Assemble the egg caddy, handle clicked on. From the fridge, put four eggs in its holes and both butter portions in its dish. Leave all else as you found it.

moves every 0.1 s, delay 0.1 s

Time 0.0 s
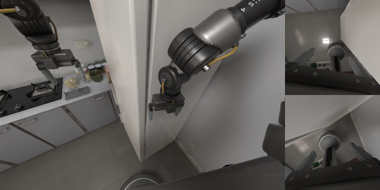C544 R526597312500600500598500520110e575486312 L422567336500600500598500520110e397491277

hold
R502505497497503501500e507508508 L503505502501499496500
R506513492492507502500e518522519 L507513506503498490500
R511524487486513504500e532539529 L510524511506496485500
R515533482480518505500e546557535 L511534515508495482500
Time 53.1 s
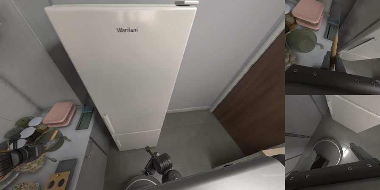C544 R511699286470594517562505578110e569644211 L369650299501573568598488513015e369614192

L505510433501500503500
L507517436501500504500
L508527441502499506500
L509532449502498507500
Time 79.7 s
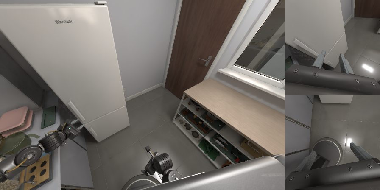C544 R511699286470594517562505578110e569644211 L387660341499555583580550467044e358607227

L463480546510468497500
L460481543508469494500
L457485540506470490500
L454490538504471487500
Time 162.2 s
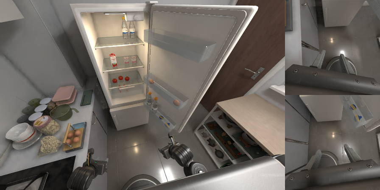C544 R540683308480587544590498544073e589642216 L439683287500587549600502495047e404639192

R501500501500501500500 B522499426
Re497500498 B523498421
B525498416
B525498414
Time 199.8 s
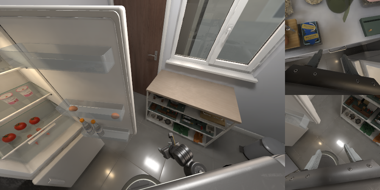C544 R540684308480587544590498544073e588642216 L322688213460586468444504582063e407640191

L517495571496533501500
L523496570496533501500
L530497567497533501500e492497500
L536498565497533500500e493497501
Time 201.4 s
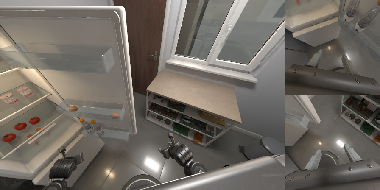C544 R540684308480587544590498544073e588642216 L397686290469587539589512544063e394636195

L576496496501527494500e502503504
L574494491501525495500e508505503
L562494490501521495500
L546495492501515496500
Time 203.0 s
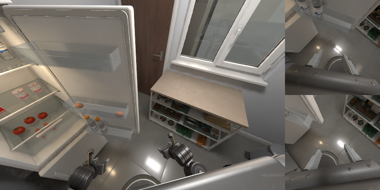C544 R540684307480587544590498544073e588642214 L438684286500588548600502495063e395637198

B487499572
R499500500 L499500499 B487499575
B487499576
B488499573
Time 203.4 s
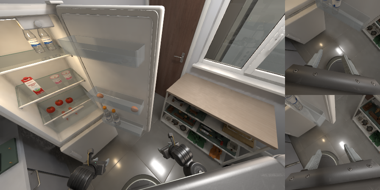C544 R540684308480587544590498544073e588643214 L438684287500588548600502495063e395637200

B489499566
B490500555
B493500541
R501500500 L501500501 B496500525
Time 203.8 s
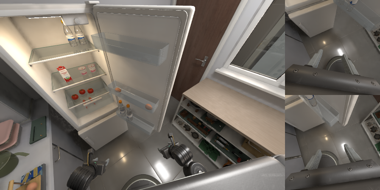C544 R540684308480587544590498544073e588643215 L438684286500587548600502495063e395637198

B499500512
L501500502 B500500511
R501500501 B502500523
R500500500 B504500540
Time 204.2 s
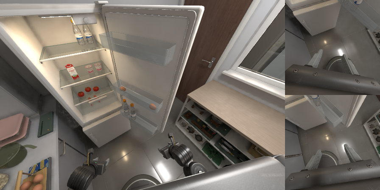C544 R540684308480587544590498544073e588642214 L438684287500588548600502495063e395637197

L499500499 B506500554
R498500500 B506500565
B507500572
B507500575
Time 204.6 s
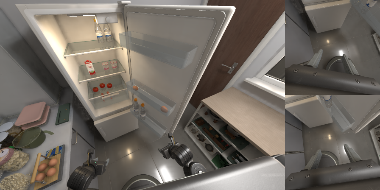C544 R540684308480587544590498544073e588642213 L438684286500588548600502495063e395637199

R500500500 B508500576
B507500572
B506500565
B505500553
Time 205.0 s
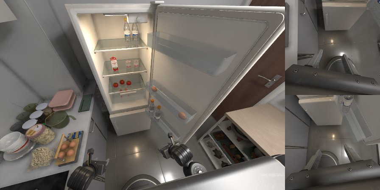C544 R539684308480587544590498544073e588643213 L438684286500588548600502495063e395637198

B504500541
B503500526
R501500500
R502500499 L501500501
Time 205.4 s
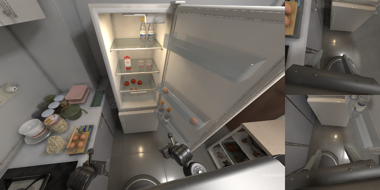C544 R540684308480587544590498544073e588643215 L438684287500587548600502495063e396637196

hold
hold
hold
hold
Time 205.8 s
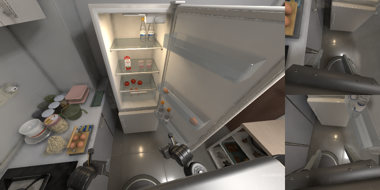C544 R540684308480587544590498544073e588642216 L438684287500588548600502495063e396637196

R513501498501499500471
R529502494502497500500e560484514
R549503490502494500500e583469514
R561504487503492501500e584455506
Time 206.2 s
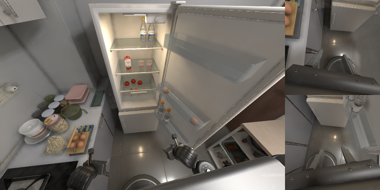C544 R548684307479586546589497546046e600640218 L439684287501588548600502495063e397637196

R568501487503491502500e582442500
R567498490503490504500e571438497
R566492495504490506500
R565490498504489508500
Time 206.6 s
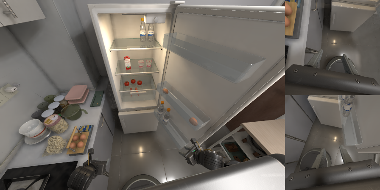C544 R574684302470584546582498557044e630619219 L438684287500587548600502495063e396637197

R566486502505488509500
R564483505505488511500
R562479508506487512500e520466509
R559475512506486514500e509487511
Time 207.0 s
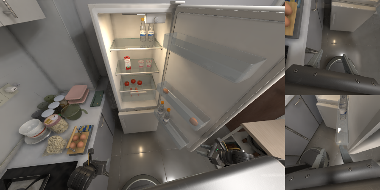C544 R600678303452575545572504570044e647595220 L438684287500588548600502495063e396637196

R557470516507485515500e508497523
R552466520507485516500e515489543
R545464525507484517500
R539462529508483517500
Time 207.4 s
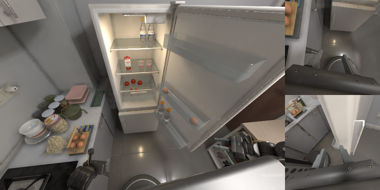C544 R623666310429559538554511584044e653589230 L438684287500587548600502495063e396637197

R527467527507486513500
R516475521505490508500
R506481514504493506500
R505483512504493505500
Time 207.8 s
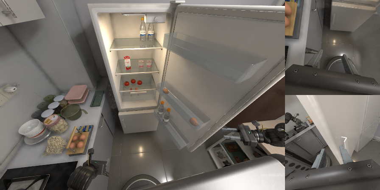C544 R633654320414543528536511593044e657578256 L438684286500588548600502495063e396637196

R506483513503493505500
R507484515503493505500
R503484516503494505500
R498485515503494504500
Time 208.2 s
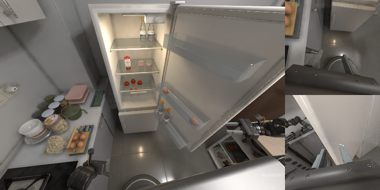C544 R635646326409535522526508596044e657573268 L438684287500588548600502495063e396637196

R496485515503493503500
R496484515503493503500
R496484516503493503500
R495484518504493503500
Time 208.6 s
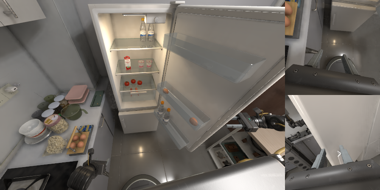C544 R634640332406530514516505598044e656571274 L438684287500587548600502495063e396637197

R487481521504491503500e493507516
R479479521504490503500
R479485512503493502500
R485493502
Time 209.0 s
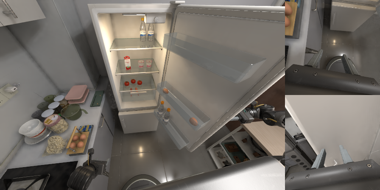C544 R628632340404526503504500600044e653573280 L438684287500588548600502495063e396637196

R493498497
hold
R500500500
hold
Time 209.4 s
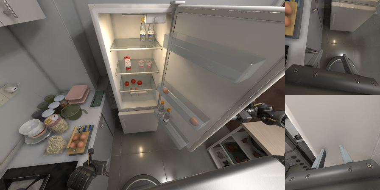C544 R625631339403526503503500600044e653572281 L438684287500587548600502495063e396637197

hold
hold
hold
hold
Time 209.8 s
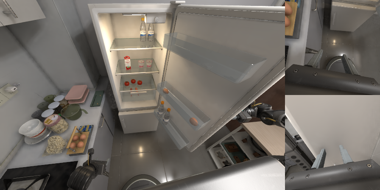C544 R625632339403526503503500600044e653572281 L438684287500588548600502495063e396637196

hold
R499500500
R497500499
R494499497
R490499494500501500500
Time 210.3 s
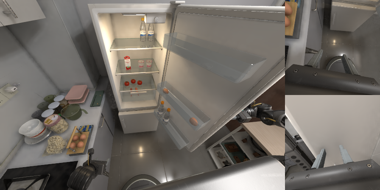C544 R625632339403526503503500600044e653572280 L438684287500588548600502495063e396637196

R486499492500502500500
R482500490
R482499490500502500500
R482499491500502500500
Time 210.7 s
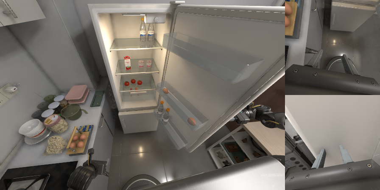C544 R619632336403526505505500600044e655568278 L438684287500588548600502495063e396637196

R482499491500502500500
R482499491500502500500
R482500490500502499500
R481500490500502499500
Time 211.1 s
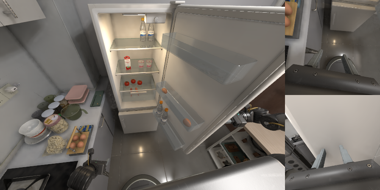C544 R612631333404525508508500600044e656563274 L438684287500588548600502495063e396637196

R471500487500503500500
R458500483500504500500e504495482 Le500499500
R445500481500505500500e504496483
R438499482500506500500e502498489
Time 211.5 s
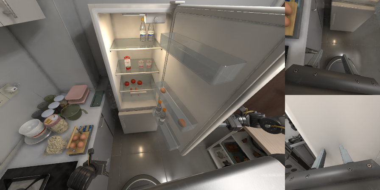C544 R600632327404526512513500599044e658560268 L438684287500588548600502495063e396637196

R431499484499507500500e500501500
R425499487499508500500
R418499492500508501500
R411499497500509501500
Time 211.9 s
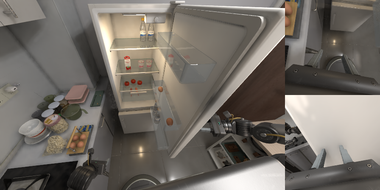C544 R574632321406526521522500598044e658560267 L438684287500588548600502495063e396637196

R405499505500510500500
R400499512500510500500
R395500523500511501500
R392500532500512501500e420566582
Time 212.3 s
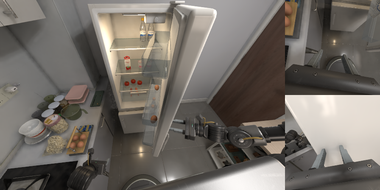C544 R536631322410526534535499594044e648575290 L438683287500588548600502495063e396637196

R394500542499512500500e405557574
R399499550500512500500e399542562
R408499556500512501500e404525549
R417499560500512501500e410511539
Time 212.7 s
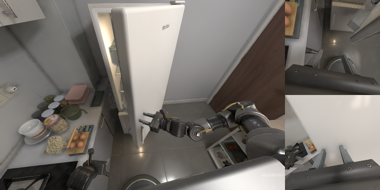C544 R495632336416527547549500587044e614597318 L438684287500588548600502495063e396637196

R428498563500511500500e421499530
R437498565500511500500e429495522
R446498566500510500500e436494515
R453499563500509500500e443496508
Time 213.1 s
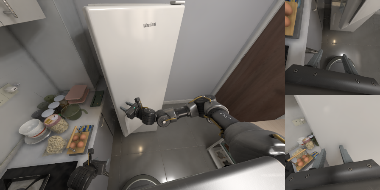C544 R465632361424526560562500579044e581599331 L438684287500588548600502495063e396637196

R461499561500508500500e448495504
R467499558500508501500e449494502
R474499555500507501500
R478500551500506500500
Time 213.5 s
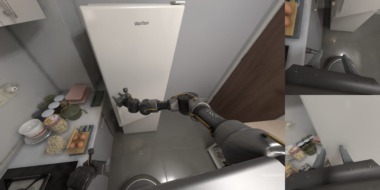C544 R448632385431526568570500571044e559597333 L438684287500588548600502495063e396637196

R483499546500506500500
R486499542500505500500
R489500537499505500500
R492500531499504500500
